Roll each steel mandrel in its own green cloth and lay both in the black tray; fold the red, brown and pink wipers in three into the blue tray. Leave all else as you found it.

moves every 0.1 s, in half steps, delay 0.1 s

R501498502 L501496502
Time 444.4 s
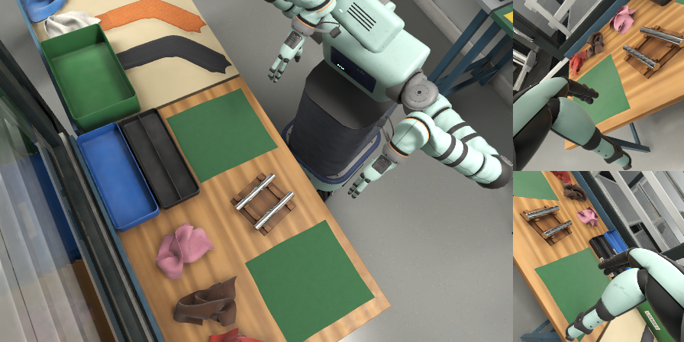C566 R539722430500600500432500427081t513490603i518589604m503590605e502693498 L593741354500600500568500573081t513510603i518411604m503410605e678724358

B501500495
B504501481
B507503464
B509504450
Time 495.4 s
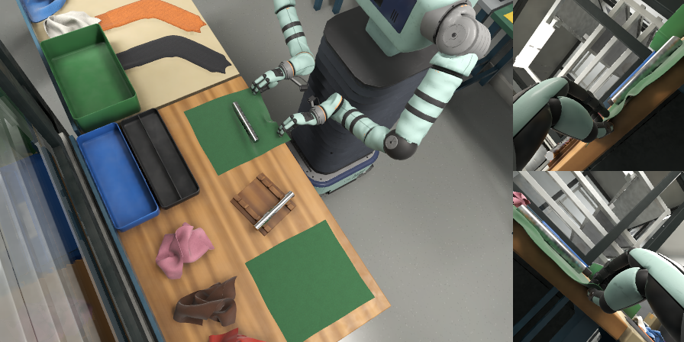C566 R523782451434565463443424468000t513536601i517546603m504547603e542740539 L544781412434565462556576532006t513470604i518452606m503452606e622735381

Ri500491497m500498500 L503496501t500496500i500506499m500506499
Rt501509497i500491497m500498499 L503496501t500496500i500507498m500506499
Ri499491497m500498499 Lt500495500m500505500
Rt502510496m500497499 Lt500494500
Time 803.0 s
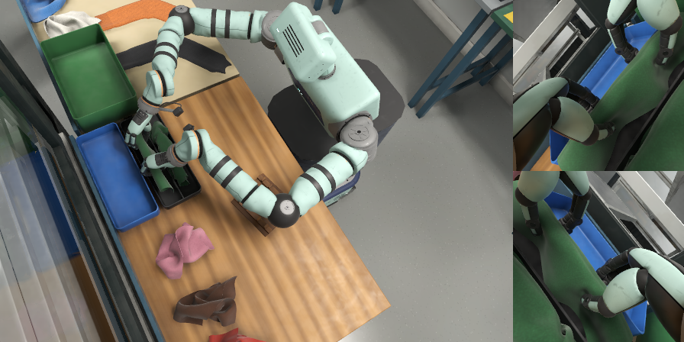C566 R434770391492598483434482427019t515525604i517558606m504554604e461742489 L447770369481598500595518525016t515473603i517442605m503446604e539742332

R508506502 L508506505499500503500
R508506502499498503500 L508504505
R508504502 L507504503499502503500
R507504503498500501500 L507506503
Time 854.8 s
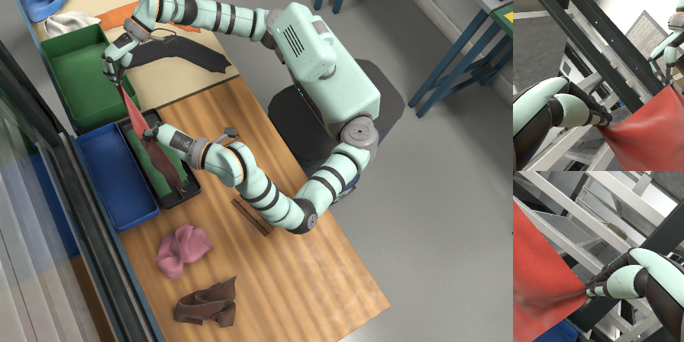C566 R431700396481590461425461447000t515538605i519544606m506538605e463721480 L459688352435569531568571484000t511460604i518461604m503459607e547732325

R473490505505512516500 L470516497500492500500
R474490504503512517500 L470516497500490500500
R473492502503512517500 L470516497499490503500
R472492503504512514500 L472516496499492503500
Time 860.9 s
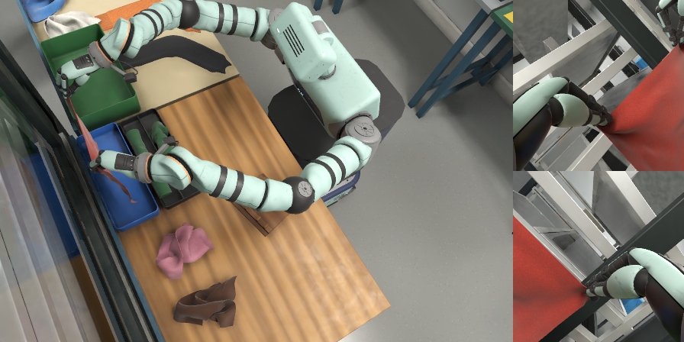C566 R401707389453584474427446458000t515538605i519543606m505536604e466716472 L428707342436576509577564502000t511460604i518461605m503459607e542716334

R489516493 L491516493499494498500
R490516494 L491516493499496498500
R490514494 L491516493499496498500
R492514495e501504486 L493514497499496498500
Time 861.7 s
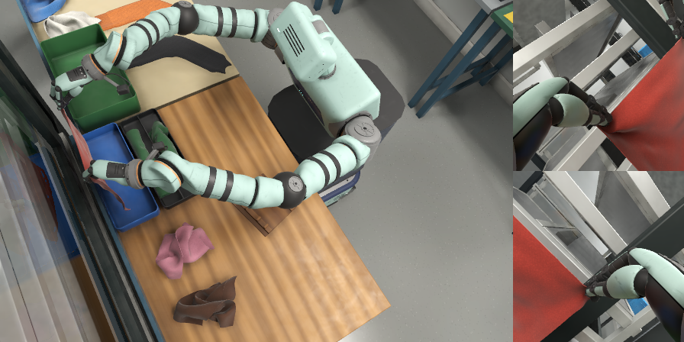C566 R396715387453584474427446458000t515538605i519544606m505535604e465719470 L423715339438578504578562506000t511460604i518461605m503459607e538718337

hold
hold
hold
hold
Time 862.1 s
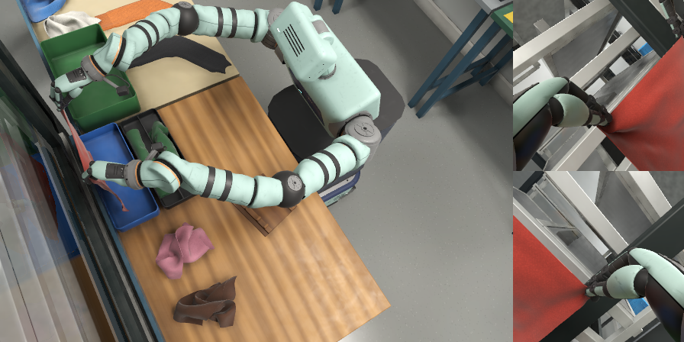C566 R395715386452584474427446458000t515538605i519544606m505535604e465719469 L422715339438579504579561506000t511460604i518461604m503459607e538718338

hold
L508496502
R505496501
hold
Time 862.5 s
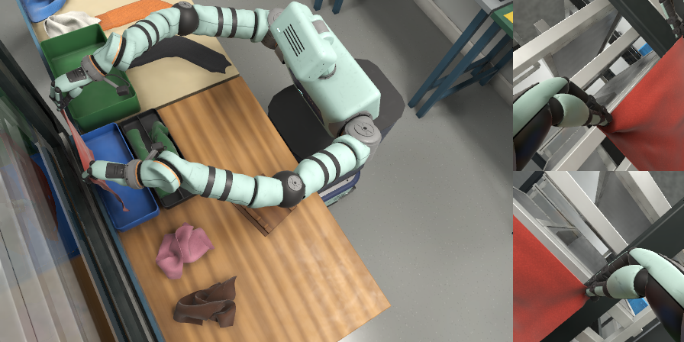C566 R395715386452584474427446458000t515538605i519544606m505536604e465719469 L423715339438579504579561506000t511460604i518461604m503459607e538718338

L507498503
hold
hold
hold
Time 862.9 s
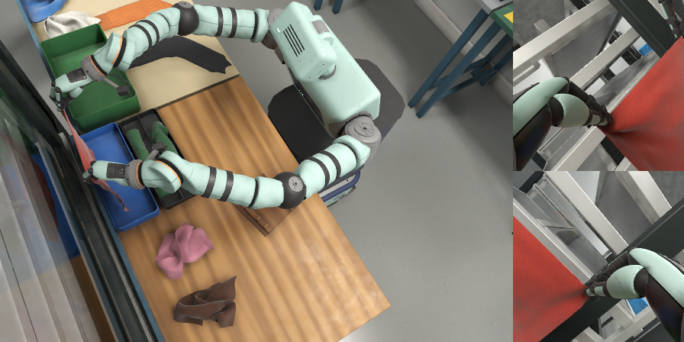C566 R396715386452584473427446458000t515538605i519544606m505536604e465719469 L423715339438579504579561506000t511460604i518461604m503459607e539718337

hold
hold
hold
hold
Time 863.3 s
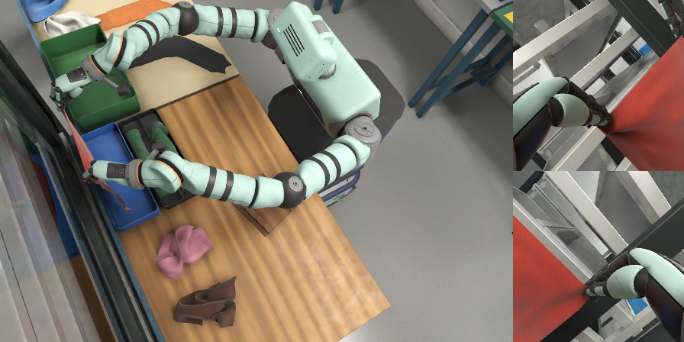C566 R396715386452584474427446458000t515538605i519544606m505536604e465719469 L423715339438579504579561506000t511460604i518461604m503459607e539718337

hold
hold
hold
hold
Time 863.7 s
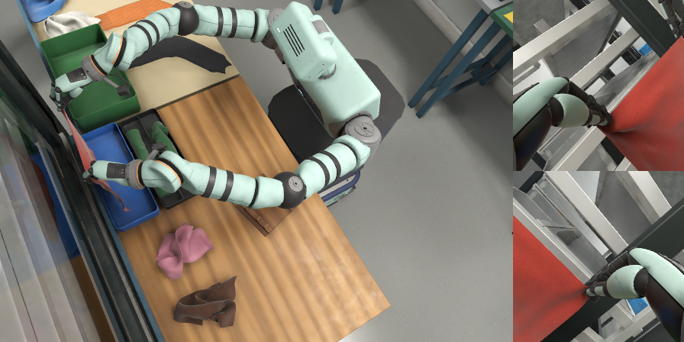C566 R396715386452584474427446458000t515538605i519544606m505536604e465719469 L423715339438579504579561506000t511460604i518461604m503459607e539718337

hold
hold
hold
R501498502 L503498501
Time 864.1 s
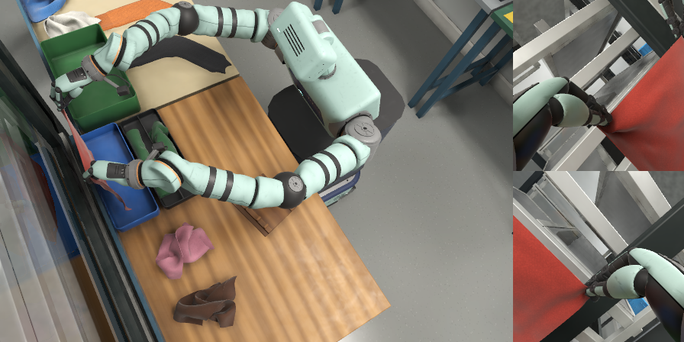C566 R396715386452584474427446458000t515538605i519544606m505536604e465719469 L423715339438579504579561506000t511460604i518461604m503459607e539718337

R497502499 L499500498
R496506498 L496504498
R496508498 L496508498
R499510498 L499512498
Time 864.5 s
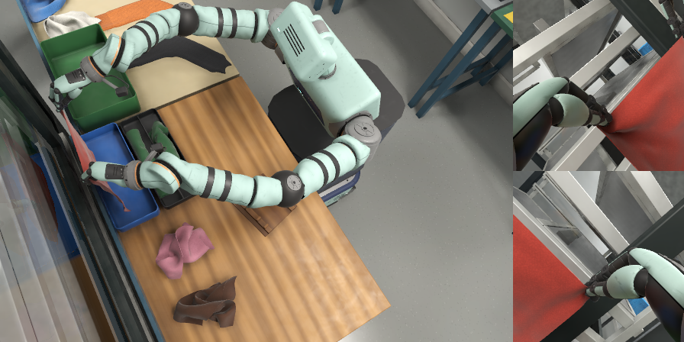C566 R395716386452584474427446458000t515538605i519544606m505536604e465720469 L422716338438579504579561506000t511460604i518461604m503459607e537719339

R503514501 L504514502
R507514503 L509514504
R509510504 L512512505
R511508507 L516508507e507502489
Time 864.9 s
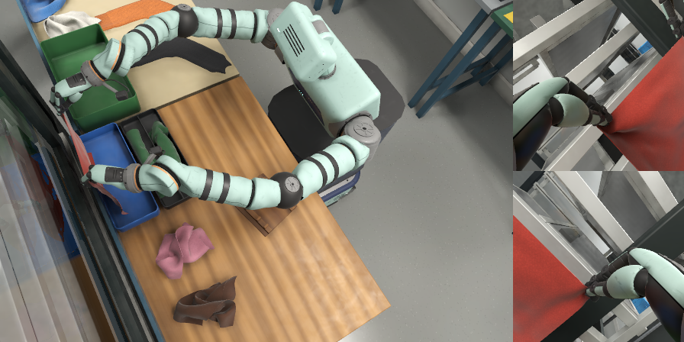C566 R394720385452584473427446459000t515538605i519544606m505536604e465722469 L421720338438579504579561506000t511460604i518461604m503459607e537721338

R516504511 L518504510e512498488
R521502511 L521500511
R522500513 L524500513
R523502512 L524504513
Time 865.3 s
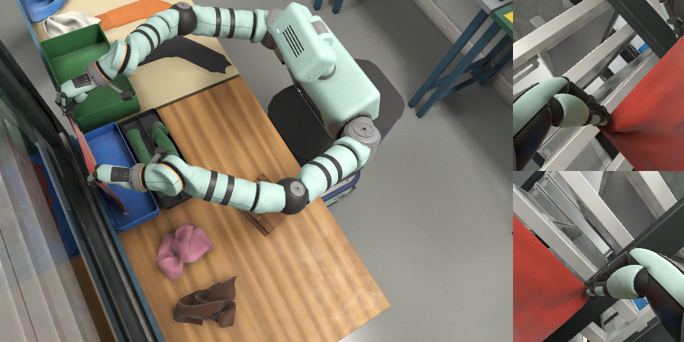C566 R397722387452584474427445459000t515538605i519544606m506536604e464723473 L424721339438578503578562506000t512460604i518461604m503459607e541720334

R521502511 L522504510
R518506510 L518506510
R515506510 L518508510
R515508510 L518510510
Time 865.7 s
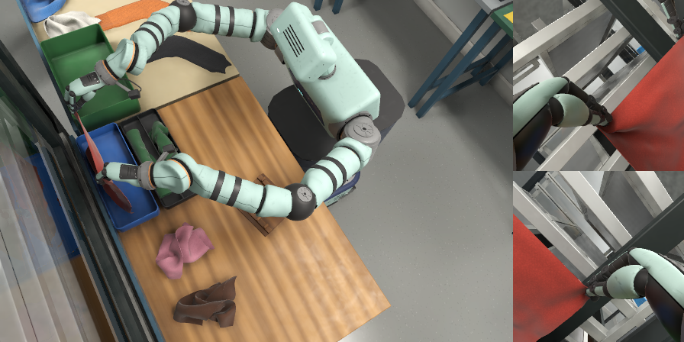C566 R401723389452584473427445459000t515538605i519544606m505536604e463724477 L428723341438578504578562507000t511460604i518461604m503459607e545720330

R516510507 L517510509
R516512507e499502510 L517510509
R514510508 L517512509
R514510508 L515512510
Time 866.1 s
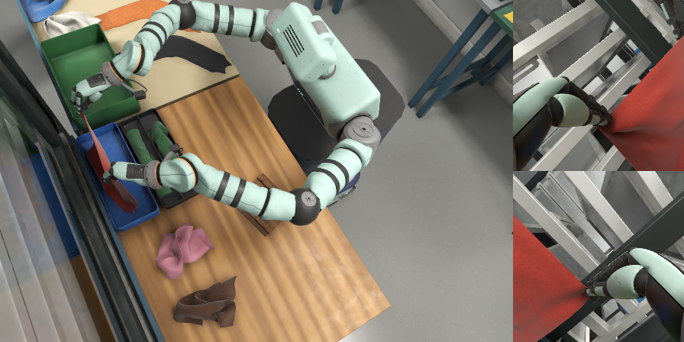C566 R404726391452584473427445459000t515538605i519544606m505536604e462725481 L431726343438578504579562506000t511460604i518461604m503459607e547721327

R515512510 L514512508
R515512510 L514512508
R514512508 L517512509
R514512508 L517512509e506504494
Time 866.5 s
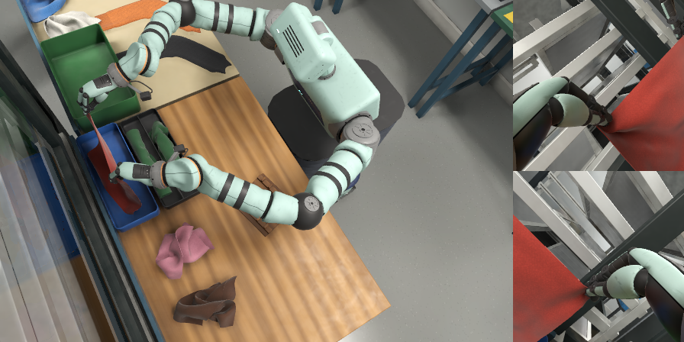C566 R407729392452584473427445458000t515538605i519544606m505536604e462726484 L433729345438578503579562506000t511460604i518461604m503459607e549722325

R514510508 L514512508
R514510508 L514510508
R514510508 L517510509
R514510508 L517510509
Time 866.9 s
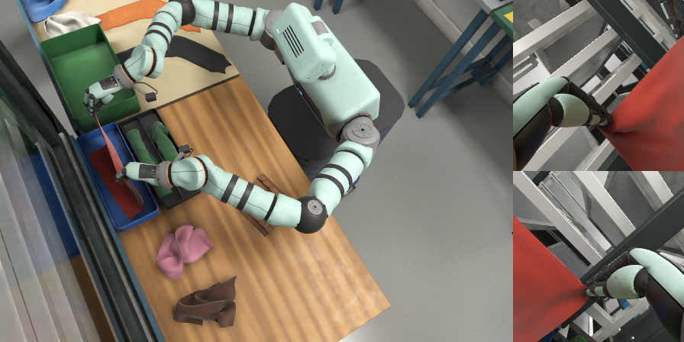C566 R409732394452584473427445459000t515538605i519544606m505536604e462728487 L436732346438579504579562506000t511460604i518461604m503459607e552723323

R514510508 L514510508
R514510508 L514512508
R514510508 L514512508
R514510508 L513510506
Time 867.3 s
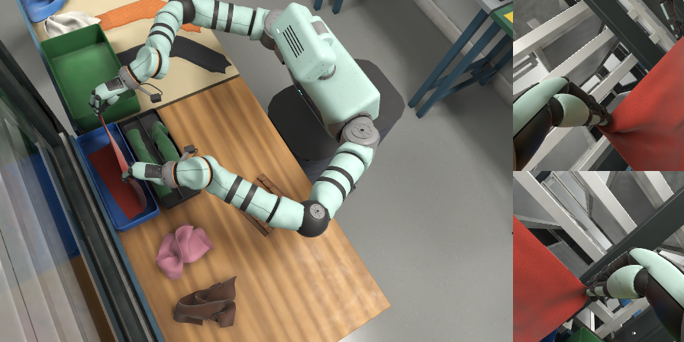C566 R412735395452584473427445459000t515538605i519544606m505536604e462729489 L439735348438579503579562506000t511460604i518461604m503459607e554725322

R513508506 L513508506
R510504506 L510504506
R507502503 L508502505
R504500502
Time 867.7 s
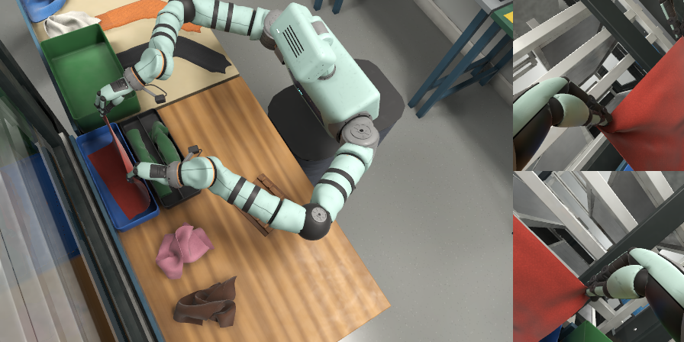C566 R414738397452584474427445458000t515538605i519544606m505536604e462730491 L441738349438579504579562506000t511460604i518461604m503459607e555727320

hold
hold
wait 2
L502498499
R502496499
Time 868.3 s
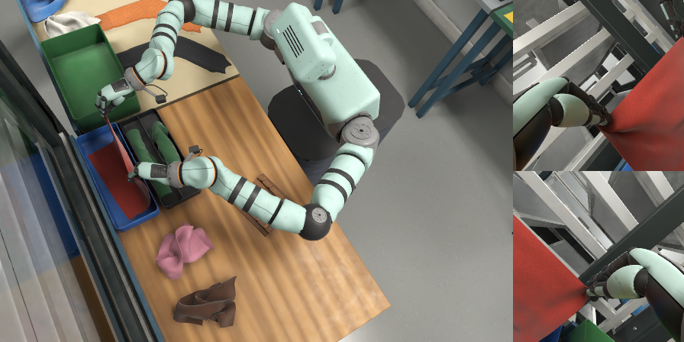C566 R414738397452584474427446458000t515538605i519544606m505536604e462730491 L441738349438579504579561506000t511460604i518461604m503459607e555727320

hold
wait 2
L503498501
R501498502 L504502502
R501500502 L504508502
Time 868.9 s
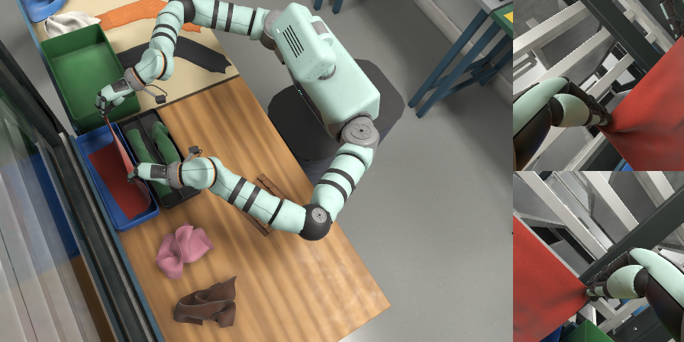C566 R414738396452584474427446458000t515538605i519544606m505536604e462730491 L441738349438579504579561506000t511460604i518461604m503459607e555727320

R501502502 L504510502
R500504500 L503512501
R500504500 L500512500
R496506498 L497512499
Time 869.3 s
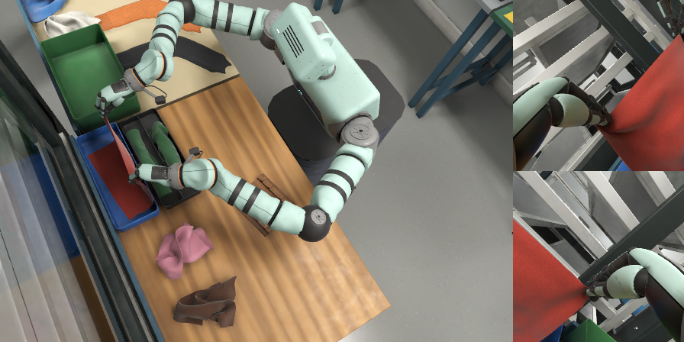C566 R414739396452584474427446458000t515538605i519544606m505536604e462731491 L441741349438579504579561506000t512460604i518461604m503459607e555729320

R493506497 L496512498
R491508496 L493510497
R490508494 L492510495
R489508493 L490510492
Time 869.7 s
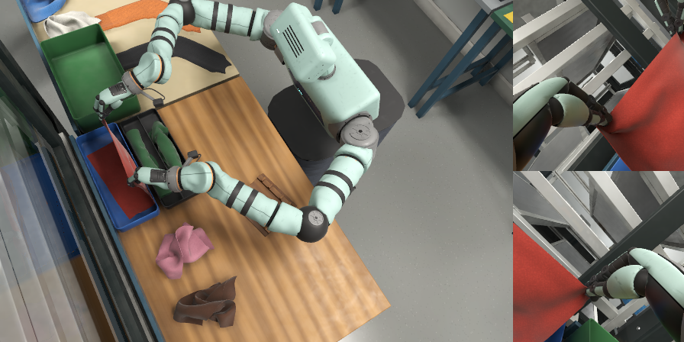C566 R412742396453584474427446458000t515538605i519544606m505536604e462732490 L440744348438579504579561506000t512460604i518461604m503459607e554731320

R489510493 L489510493
R489510493 L489510493
R486510492 L489510493
R486510492 L488508491
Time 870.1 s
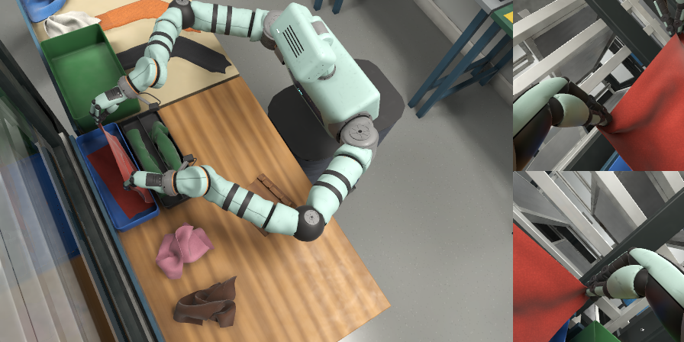C566 R409744394453584474427446458000t515538605i519544606m505536604e461734488 L437747347438579504579561506000t512460604i518461604m503459607e552733321

R488510491 L488508491
R487510494 L490510494
R489510493 L490510494
R489508493 L489508493
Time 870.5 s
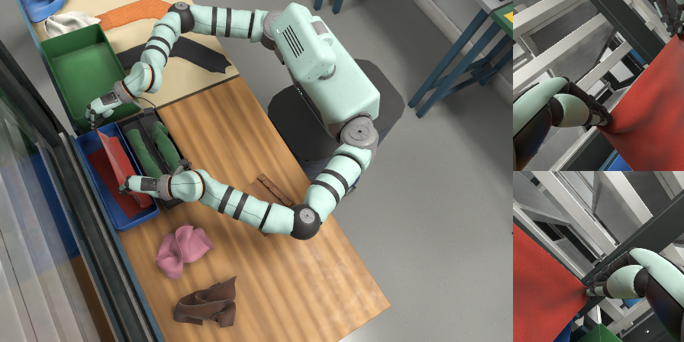C566 R405747392453584474427446458000t515538605i519544606m505536604e461735485 L433750345438579504579561506000t512460604i518461604m503459607e550734323

R489508493 L490508494
R489508493 L491508493e486500511
R487508494 L489508493
R487508494 L488508491
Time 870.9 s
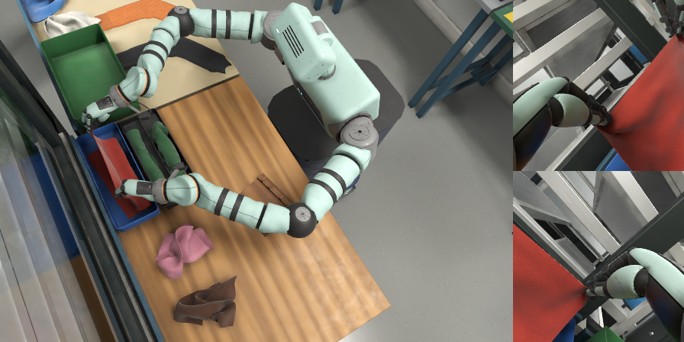C566 R402750390453584474427446458000t515538605i519544606m505536604e461737483 L430753343438579504579561506000t512460604i518461604m503459607e548735324

R486508492 L489510493
R486508492 L489508493
R489508493 L489508493
R489508493e502502480 L490508494
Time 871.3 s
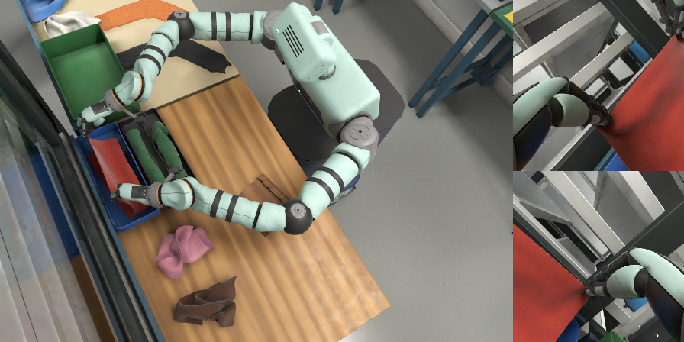C566 R398753388453584474427446458000t515538605i519544606m505536604e461738480 L427755341438579504579561506000t512460604i518461604m503459607e545735326

R490508494 L491508493
R492508495 L494510494
R493510497 L496512498
R496512498 L497512499
